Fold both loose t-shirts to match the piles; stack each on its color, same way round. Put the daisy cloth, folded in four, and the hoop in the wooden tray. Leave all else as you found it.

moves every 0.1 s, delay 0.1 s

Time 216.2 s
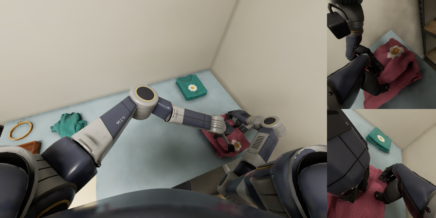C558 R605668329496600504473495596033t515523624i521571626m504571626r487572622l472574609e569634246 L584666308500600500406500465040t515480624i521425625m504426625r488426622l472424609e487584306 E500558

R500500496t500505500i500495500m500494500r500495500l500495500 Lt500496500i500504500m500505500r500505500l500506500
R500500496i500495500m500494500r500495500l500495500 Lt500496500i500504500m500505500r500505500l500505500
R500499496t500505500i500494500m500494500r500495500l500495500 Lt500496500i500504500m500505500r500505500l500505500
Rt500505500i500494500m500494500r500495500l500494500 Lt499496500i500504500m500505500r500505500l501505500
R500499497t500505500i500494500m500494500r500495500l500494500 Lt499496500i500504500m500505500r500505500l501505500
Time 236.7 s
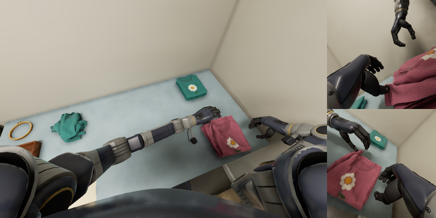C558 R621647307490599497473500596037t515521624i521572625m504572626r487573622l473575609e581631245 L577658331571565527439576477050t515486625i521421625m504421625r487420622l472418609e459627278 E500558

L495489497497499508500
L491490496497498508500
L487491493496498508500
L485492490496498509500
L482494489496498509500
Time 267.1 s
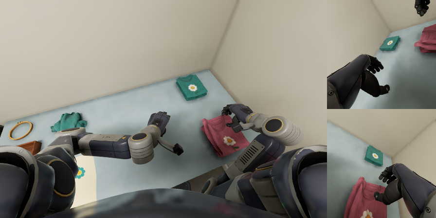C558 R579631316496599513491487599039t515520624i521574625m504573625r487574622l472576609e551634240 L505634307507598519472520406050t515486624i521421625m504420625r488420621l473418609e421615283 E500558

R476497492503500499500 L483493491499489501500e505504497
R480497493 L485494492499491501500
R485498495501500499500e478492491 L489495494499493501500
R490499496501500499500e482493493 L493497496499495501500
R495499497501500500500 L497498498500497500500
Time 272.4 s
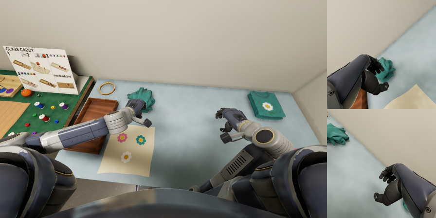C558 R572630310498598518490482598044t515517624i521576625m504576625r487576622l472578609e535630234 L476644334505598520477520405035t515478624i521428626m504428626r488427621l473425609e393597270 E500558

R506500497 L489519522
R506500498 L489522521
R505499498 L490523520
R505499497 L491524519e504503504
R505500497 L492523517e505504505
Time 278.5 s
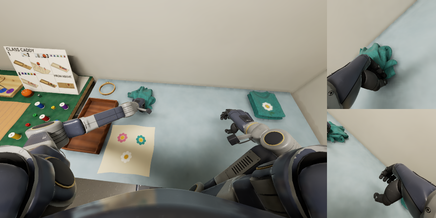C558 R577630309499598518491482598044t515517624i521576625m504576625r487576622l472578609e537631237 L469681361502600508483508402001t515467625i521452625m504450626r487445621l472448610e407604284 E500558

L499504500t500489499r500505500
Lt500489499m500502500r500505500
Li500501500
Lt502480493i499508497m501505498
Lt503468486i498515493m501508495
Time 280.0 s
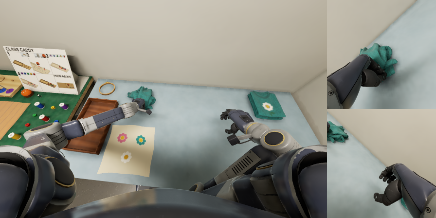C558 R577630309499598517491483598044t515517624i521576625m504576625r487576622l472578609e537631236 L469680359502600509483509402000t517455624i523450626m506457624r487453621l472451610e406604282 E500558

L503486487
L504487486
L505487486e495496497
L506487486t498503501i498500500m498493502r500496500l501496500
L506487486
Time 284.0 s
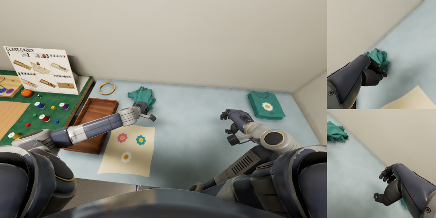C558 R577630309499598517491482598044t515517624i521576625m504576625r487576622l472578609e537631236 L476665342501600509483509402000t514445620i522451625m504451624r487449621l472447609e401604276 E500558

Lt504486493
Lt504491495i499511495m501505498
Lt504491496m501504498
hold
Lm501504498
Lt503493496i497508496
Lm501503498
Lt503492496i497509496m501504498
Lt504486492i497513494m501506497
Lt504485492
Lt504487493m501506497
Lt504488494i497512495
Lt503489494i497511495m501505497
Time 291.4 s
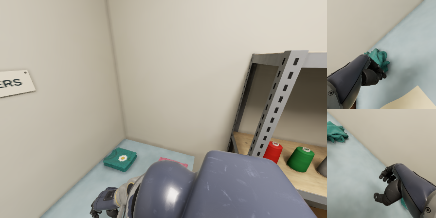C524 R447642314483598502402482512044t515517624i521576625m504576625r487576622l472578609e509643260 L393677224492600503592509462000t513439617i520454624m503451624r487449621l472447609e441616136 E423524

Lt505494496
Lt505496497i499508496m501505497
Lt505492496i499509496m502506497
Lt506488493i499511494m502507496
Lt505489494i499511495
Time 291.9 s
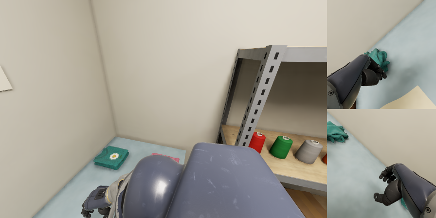C525 R443641311483598502402482508044t515517624i521576625m504576625r487576622l472578609e507643260 L393676218492600503594509467000t514439617i521455623m504451624r487449621l472447609e446615133 E420525

Lt504491495i498510495m501506497
Lt504490494i498511495
Lt504492495i498511495
Lt504492496i498510495
Lt503494496i497509495m500505497
Lt502494497i496507497
Lt503493496i496507497
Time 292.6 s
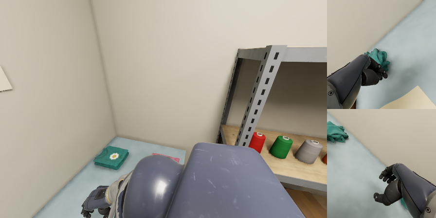C525 R443641311483598502402482508044t515517624i521576625m504576625r487576622l472578609e507643260 L393676218492600503594509467000t514439617i522456623m504452624r487449621l472447609e446615133 E420525

Lt504494497i497508496
Lt504498499i498507496m501503498
Lt505496498i499508496m502504498
Lt505492495i499510495m502506497
Lt505489494i499511495m502507497
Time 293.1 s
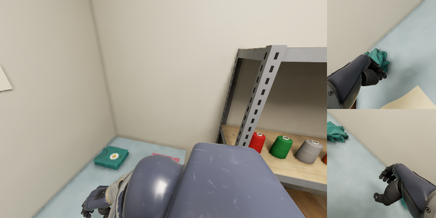C525 R443641311483598502402482508044t515517624i521576625m504576625r487576622l472578609e507643260 L393676218492600503594509467000t513439616i521455623m503451624r487449621l472447609e446615133 E420525

E502501
Lt504491495i498510495 E516506
Lt504495497i499510495m501506497 E542516
Lt504494497 E574527
Lt505491495i500510495m501507496 E605539
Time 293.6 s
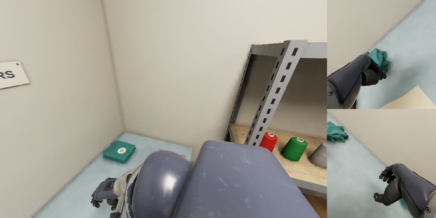C527 R451641317483598503403482517044t515517624i521576625m504576625r487576622l472578609e511642260 L392676230492600504590509458000t513438616i519455623m504451625r487449621l472447609e436615140 E426527

Lt505490494i500511495 E630549
Lt505491495i499510495 E647555
Lt505494496i499509495m501506497 E655558
Lt504495497i498508496 E653557
Lt504493496i497507496 E641553
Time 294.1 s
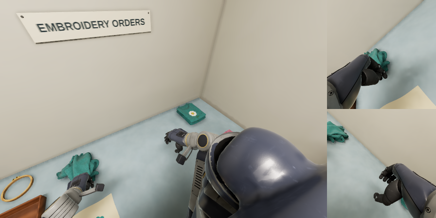C543 R525635332489598514440482578044t515517624i521576625m504576625r487576622l472578609e530636250 L422670307497600508538509408000t514438616i522457622m503452624r487449621l472447609e395609211 E468543

Lt504492495i497508496m501506497 E619545
Lt504492496 E590534
E556521
Lt503495498i497505498m501504498
Lt503498499i496503499m501503499
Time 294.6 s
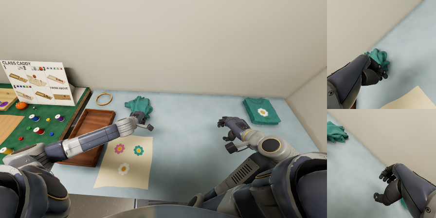C555 R575631309498598517489482598044t515517624i521576625m504576625r487576622l472578609e537632236 L474666341501600509485509402000t514438616i524457622m503453624r487449621l472447609e401605273 E499555

Lt503500500i496503498m501502499
Lt503503502i498505498m501502499
Lt504500500i499507497m501503498
Lt504498499i499508497m501504498
Lt504500500i498507497
Lm501503498
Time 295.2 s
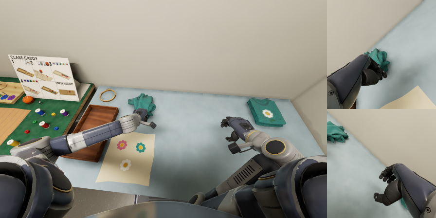C555 R577631308499598517491482598044t515517624i521576625m504576625r487576622l472578609e537632236 L477666342501600509483509402000t513438616i522453624m503452624r487449621l472447609e401605276 E500555

Lt502510505i499502499m501500500
Lt504499500i499508496m501503498
Lt504497499i499509496m501504498
Lt504495498i498509496m501505498
Lt504496498i498508496
Lt504500500i499507496m501503498
Lt504501501i500506497
Lt505496498i500508496m502505497
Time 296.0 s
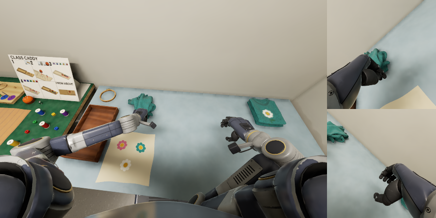C555 R577631308499598517491482598044t515517624i521576625m504576625r487576622l472578609e537632236 L477666342501600509483509402000t512438616i520455623m503452625r487449621l472447609e401605276 E500555

Lt505492495i499510495m502506497
Lt504493496i498509496
Lt503492495
Lt504493496i498510495
Lt504495497i499510495
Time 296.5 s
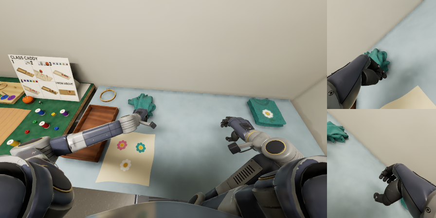C555 R577631308499598517491482598044t515517624i521576625m504576625r487576622l472578609e537632236 L477666342501600509483509402000t513437616i520454624m504452624r487449621l472447609e401605276 E500555

hold
Lt504493496
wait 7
Le503508493
Le508521481
Le513528474
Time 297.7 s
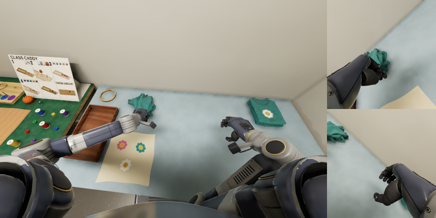C555 R577631308499598517491482598044t515517624i521576625m504576625r487576622l472578609e537632236 L477666342501600509483509402000t514437616i522455623m504452624r487449621l472447609e402606274 E500555

Le517529472
Le520528473
Le523526474
Le526524474
Le529522475
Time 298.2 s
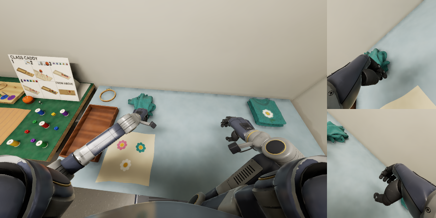C555 R577631308499598517491482598044t515517624i521576625m504576625r487576622l472578609e537632236 L477666342502600509483509402000t514437616i522455623m504452624r487449621l472447609e411621260 E500555

Le531520476
Le533518478
Le536516479
Le538514481
L500499500t503496498i498507497m500504498r500498500l500498500e531509486
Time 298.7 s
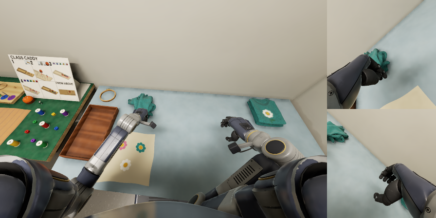C555 R577631308499598517491482598044t515517624i521576625m504576625r487576622l472578609e537632236 L477666342502600509483509402000t514437616i522455623m504452624r487449621l472447609e429632247 E500555

L499496501500502500500t502515505i499494501m500490501r499488502l498489502e514503496
L497494501500504500500t499537509i500474503m499473502r500476502l498478502
L496492502500505500500t498551509i502462503m499465503r500475500l500476500
L495489504500506500500i502464504m500471503r501484499l502478498
L496487505500508500500t503534503i499480500m501486499r501490499l502488498
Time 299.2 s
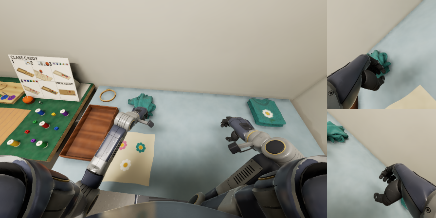C555 R577631308499598517491482598044t515517624i521576625m504576625r487576622l472578609e537632236 L475663343502600508477508403030t512471624i523428627m503424627r487424623l471423611e434633245 E500555

L495486506500510500500t503512500i498494499m501495499r500493499l501494499
L495485508500511500500
L494484509500511500500
L493485510500512499500i500499500
L493488511501513499500
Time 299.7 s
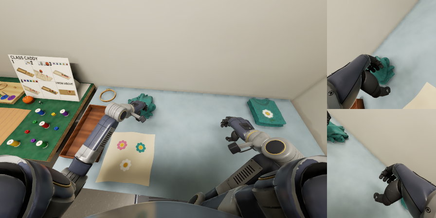C555 R577631308499598517491482598044t515517624i521576625m504576625r487576622l472578609e537632236 L472655348503600507458508409060t515491624i521416626m504415625r487415622l472413610e422628255 E500555

L494491512501513500500
L495494512500513500500
L494497514499513500500
L494499516499513501500
L494500518500512501500
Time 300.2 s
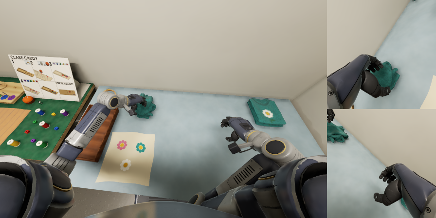C555 R577631308499598518491482598044t515517624i521576625m504576625r487576622l472578609e537632236 L469652355505600506437507423060t515491624i521416626m504415625r487415622l472413610e412619266 E500555

L494500520500512501500
L494499521499513501500
L494499522499513502500
L495499522499513502500
L495499521500513501500
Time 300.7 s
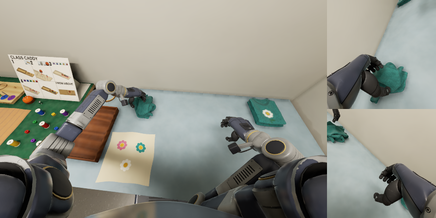C555 R577631308499598518491482598044t515517624i521576625m504576625r487576622l472578609e537632236 L466652367503600503420504440060t515491624i521416626m504415625r487415622l472413610e410610280 E500555

L495499520500512501500
L496499518499512501500
L497499516499513501500
L498499513500513502500
L499499509500512502500
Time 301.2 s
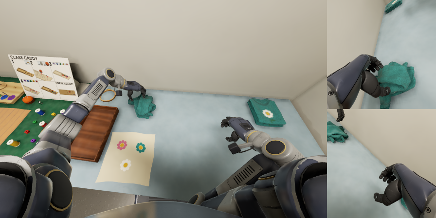C555 R577631308499598518491482598044t515517624i521576625m504576625r487576622l472578609e537632236 L463652377502600500408502461060t515491624i521416626m504415625r487415622l472413610e416601294 E500555

L500501505500510501500
L500505501500507501500
L500509499
L500516498500501500500
L500519499
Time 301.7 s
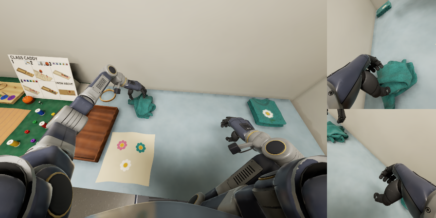C555 R577631308499598517491482598044t515517624i521576625m504576625r487576622l472578609e537632236 L463655379500600500404500474060t515491624i521416626m504415625r487415622l472413610e421597301 E500555

L500517499e505501503
L500512499
hold
hold
L500499498
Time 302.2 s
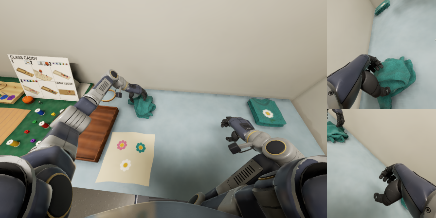C555 R577631308499598517491482598044t515517624i521576625m504576625r487576622l472578609e537632236 L463662379500600500403500474060t515491624i521416626m504415625r487415622l472413610e423598301 E500555

hold
L501501499
L501504499
L501506499
L500506499
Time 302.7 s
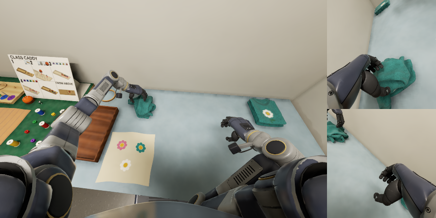C555 R577631308499598517491482598044t515517624i521576625m504576625r487576622l472578609e537632236 L463663379500600500403500474060t515491624i521416626m504415625r487415622l472413610e424599301 E500555

L500505499
hold
hold
hold
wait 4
L501501498
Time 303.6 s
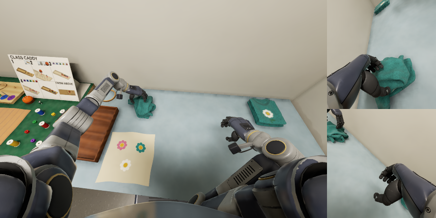C555 R577631308499598517491482598044t515517624i521576625m504576625r487576622l472578609e537632236 L463665379500600500403500474060t515491624i521416626m504415625r487415622l472413610e425599302 E500555

L500503498
L500505498
L500505499
hold
hold
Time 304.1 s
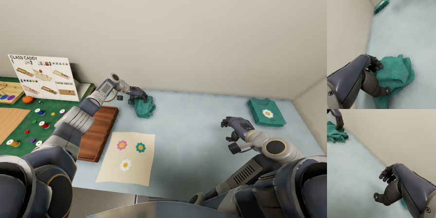C555 R577631308499598517491482598044t515517624i521576625m504576625r487576622l472578609e537632236 L463668379500600500403500474060t515491624i521416626m504415625r487415622l472413610e426600302 E500555

hold
L500501499
L500503499
L501504499
L501503498
L501502498
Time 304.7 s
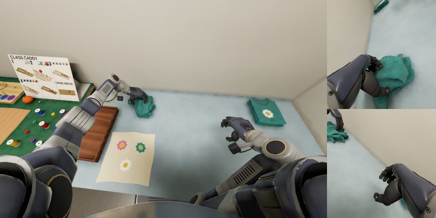C555 R577631308499598517491482598044t515517624i521576625m504576625r487576622l472578609e537632236 L463669379500600500403500474060t515491624i521416626m504415625r487415622l472413610e427600302 E500555

hold
hold
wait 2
L500501499
L500503499
L500503499
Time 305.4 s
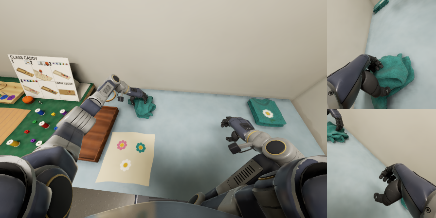C555 R577631308499598517491482598044t515517624i521576625m504576625r487576622l472578609e537632236 L463670379500600500403500474060t515491624i521416626m504415625r487415622l472413610e427600302 E500555

L500503499
hold
L501500498
hold
hold
